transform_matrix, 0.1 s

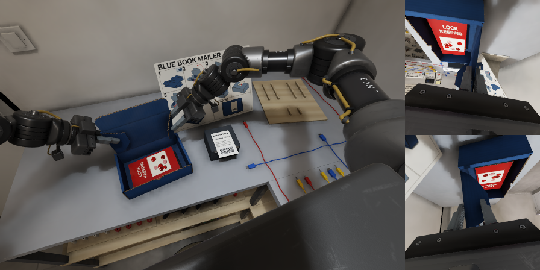R 556 -90 177, 9 71 -70, -99 -2 -14, 36. L 560 109 176, 11 -70 -70, 99 2 13, 7. Base. Camera 119 -27 671, 56 -23 -80, -37 -93 0
right matrix: 0.110 -0.990 0.086 0.556 -0.709 -0.017 0.705 -0.090 -0.697 -0.139 -0.704 0.177; gripper: 0.036
left matrix: 0.076 0.991 0.112 0.560 0.711 0.025 -0.703 0.109 -0.699 0.133 -0.703 0.176; gripper: 0.007
base: 0.000 0.000 0.000

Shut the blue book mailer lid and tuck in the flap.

right matrix: 0.316 -0.903 0.293 0.527 -0.702 -0.015 0.712 -0.090 -0.638 -0.430 -0.639 0.164
left matrix: 0.185 0.958 0.219 0.543 0.712 0.023 -0.702 0.107 -0.677 0.285 -0.678 0.169; gripper: 0.000
base: 0.000 0.000 -0.001
